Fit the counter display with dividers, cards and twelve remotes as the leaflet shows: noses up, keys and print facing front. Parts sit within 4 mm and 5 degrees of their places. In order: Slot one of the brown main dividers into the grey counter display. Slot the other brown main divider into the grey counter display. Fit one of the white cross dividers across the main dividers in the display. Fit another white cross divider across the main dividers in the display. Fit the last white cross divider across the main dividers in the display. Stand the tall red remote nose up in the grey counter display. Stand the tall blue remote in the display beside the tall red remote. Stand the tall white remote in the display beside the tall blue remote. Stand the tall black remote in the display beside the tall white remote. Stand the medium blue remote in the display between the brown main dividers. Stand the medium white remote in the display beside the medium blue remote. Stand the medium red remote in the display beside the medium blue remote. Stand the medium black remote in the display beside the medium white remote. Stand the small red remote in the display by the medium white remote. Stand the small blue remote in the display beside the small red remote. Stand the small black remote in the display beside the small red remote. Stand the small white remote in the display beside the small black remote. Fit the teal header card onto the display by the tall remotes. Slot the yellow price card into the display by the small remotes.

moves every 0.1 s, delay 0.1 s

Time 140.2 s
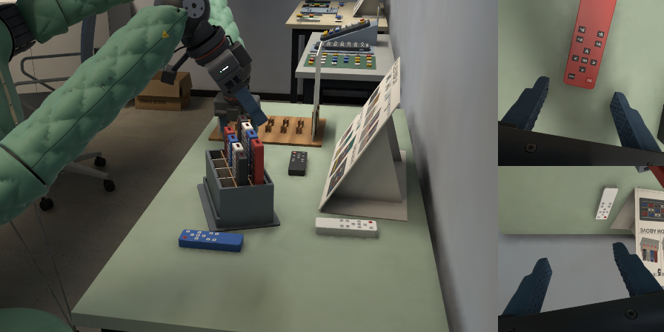C523 R502581494555583511482499598068e385601426 L493644622507597525596500473068e448535715

L501525508e508531503
L500517506e506526503
L500511504500500500460
L499505502500500500460
L499501501500500500460
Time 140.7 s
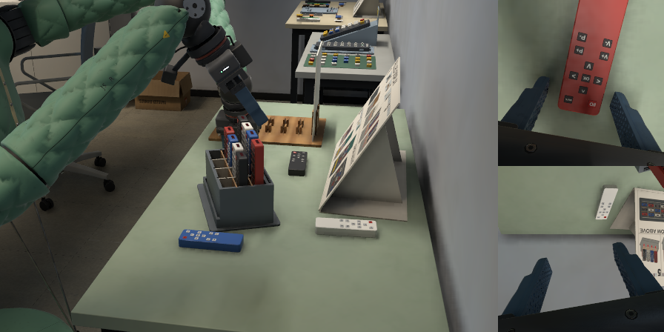C523 R502581494555583510482499598068e385601426 L494654624507597525596500472053e450543717

L499499501499500500460
L500499501499500500490
L499499501500500500490
L499497501500500500490
L498487501499499498500
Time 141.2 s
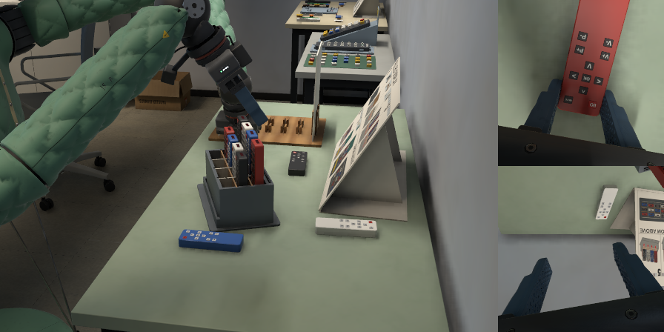C523 R502581494555583511482499598068e385601426 L494653624507597525596500472042e450544717

L495474500499496496500
L487465497498488489500
L480462493497481483500e493477500
L479461487496479480500
L481463480495479479500
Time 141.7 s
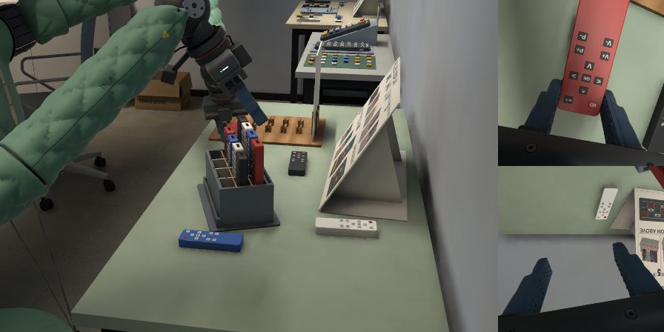C523 R501581494555583511482499598068e385601425 L487636621524594524597476497042e445532720

L484465475493478479500
L486466472491479480500
L487467469490480479500e506483471
L488468468489480479500e508484466
L489469466488480479500e510487463
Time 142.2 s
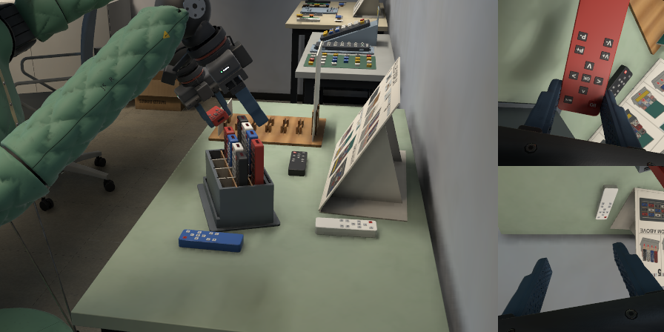C523 R502581494555583511482499598068e385601426 L479618605550583523574445539042e446522708

L491470464487481480500e511490461
L492472462485483480500e510492459
L493472461484483479500
L495473460483484479500
L496476459482485479500
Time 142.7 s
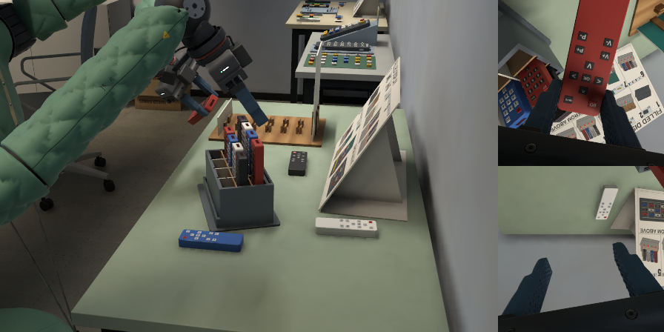C523 R502581494555583511482499598068e385601426 L476603584571567522533441574042e450516686

L498478458482486479500e510501450
L500480457481487479500e509503448
L503484456480489480500e503496446
L507490457479490480500e499493443
L512498459479491480500e502503446
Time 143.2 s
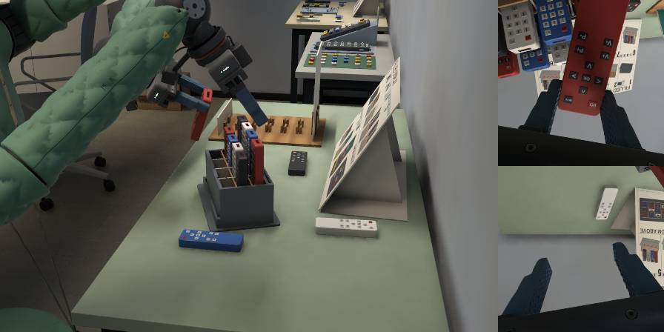C523 R502581494555583511482499598068e386601426 L477595560588544520494468595042e452513658

L517507464479493481500e500506447
L519513477482495484500e501510460
L516513489486497487500e505515476
L509508499492498493500e507516490
hold
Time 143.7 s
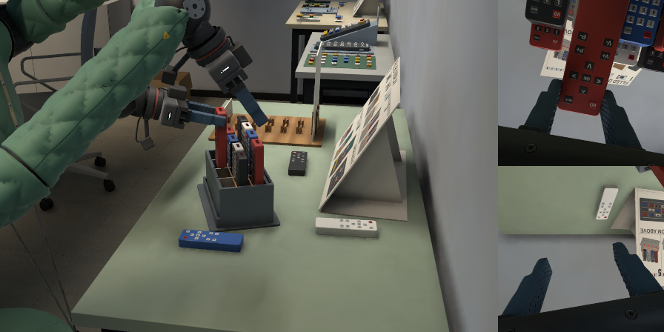C523 R502581494555583511482499598068e386601426 L485600548595526518481500598042e452517642

L499499502
hold
L499500500
L500503501
L500507502500500501500
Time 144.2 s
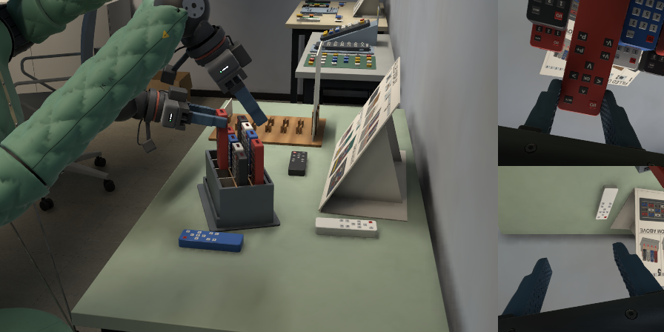C523 R502581494555583511482499598068e386601426 L485601547595526518481500598042e453518641

L500511502
L499515501
L499521501
L499526501e507521488
L499528501e507522488
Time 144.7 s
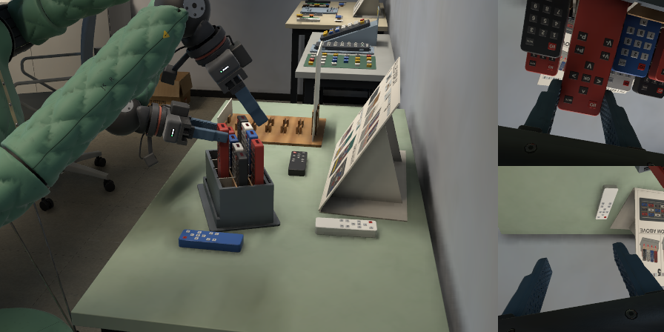C523 R502581494555583510482499598068e386601426 L486612548595526519481500598042e455524639

L498527501e507523488
L498524501e506521490
L498519501e505518491
L498514501e504515493
L499510501
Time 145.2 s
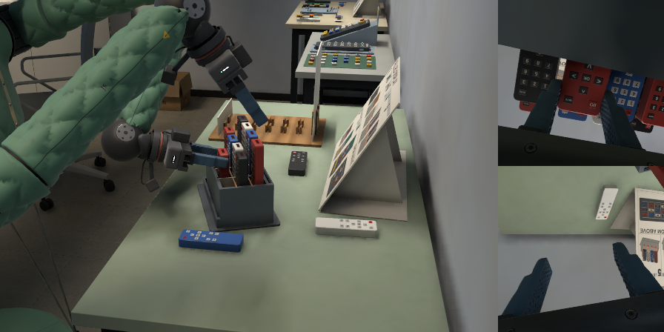C523 R502581494555583511482499598068e386601426 L485624548595526518481500598042e458532635

L499505501
L499502501500500500514
hold
hold
hold
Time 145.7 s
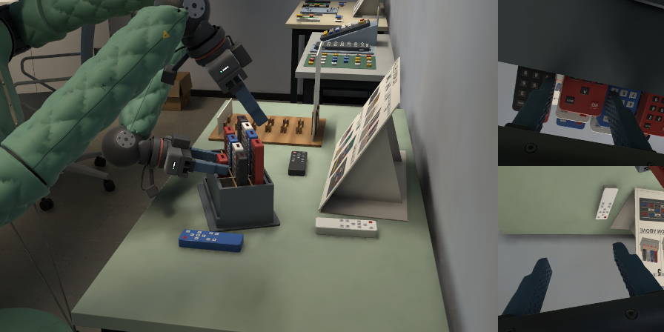C523 R502581494555583511482499598068e386601426 L485626548595526518481500598056e458534634

hold
hold
L499485501
L499471501500501501500
L499458502505503506500e492471515
R497499502 L501449505512504512500e487460522
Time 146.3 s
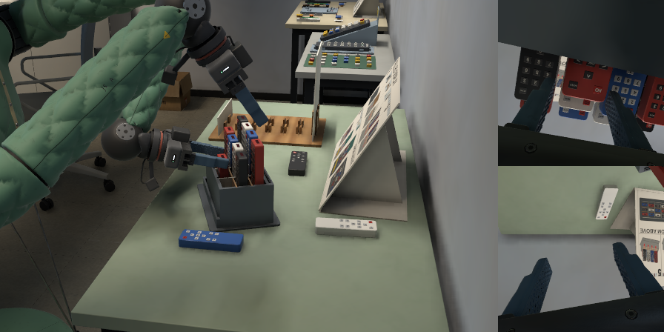C523 R502581494555583511482499598068e386601426 L485619548594528518482498598056e456526638

R492506505499502501500 L505445511516507517500e485457534
R484515508499503501500 L509450518518510520512
R473525514500505501500 L517457528518511521500
R464533517500507501500 L523469537517512521500
R459538518500508502500 L528482543516514521500e492493557
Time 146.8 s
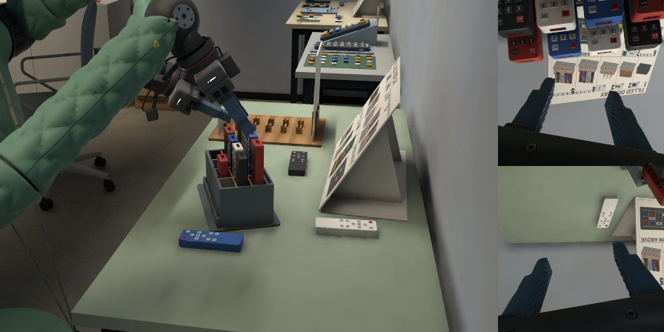C523 R493590499554584507488500599068e379606423 L491593557583553516505464593067e448506665

R457541519500509502500 L530494546516516521500e495502554
R456543519500509502500 L530504548515517520500e498511550
R457543519500508502500 L529512548514518520500e500517546
R459546519500508502500 L529518547513520520500e502523542
R463548518500509502500 L528522546512521520500e504526536
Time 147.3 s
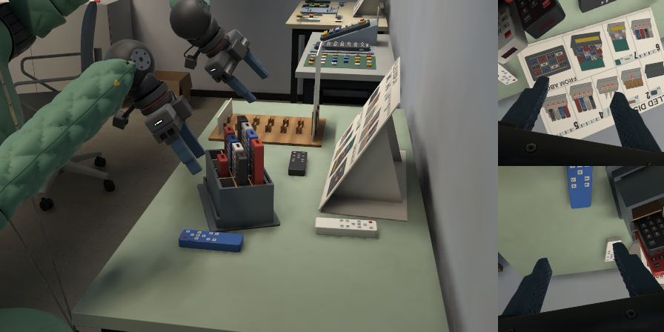C523 R470614509552585498505500600068e367614420 L508595582562578512549450572068e445509694

R472547514500508502500 L526526544510521519500e505529531
R480544511500507502500 L526528542508522519500e507533527
R491535507500505502500 L525531541507523519500e508536523
R499524503500503501500 L523534540506523518500e510538518
R501512501 L521538538504524518500e511540514
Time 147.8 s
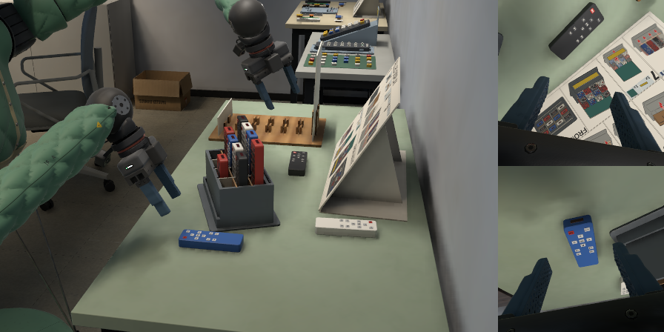C523 R460637514549587492517500599068e362623421 L523611605534594506587466535068e447525710

R500502501500501500500 L519539535503525518500
L516541530501524516500
L513541524500522515500
L507535516499517511500
L502525508499513508500
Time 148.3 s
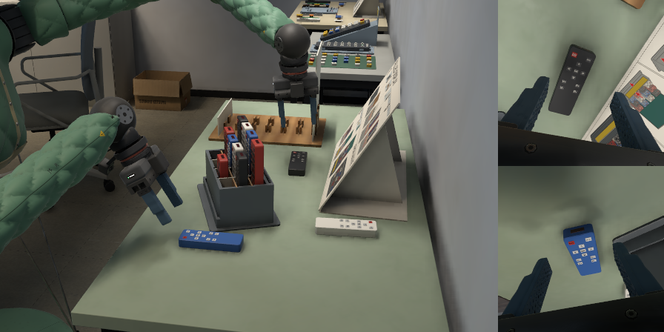C523 R460639514549587491518500598068e362623421 L532633620505600501600495493068e451545715

L499511503
L499503501500502501500
hold
hold
hold
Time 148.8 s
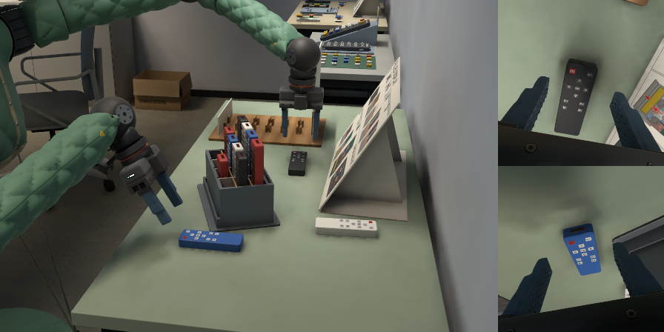C523 R460639514549587491518500598068e362623421 L532638621500600500599500485068e452548714

hold
R508513499
R516526497
R516527497
R512521498
R508515500
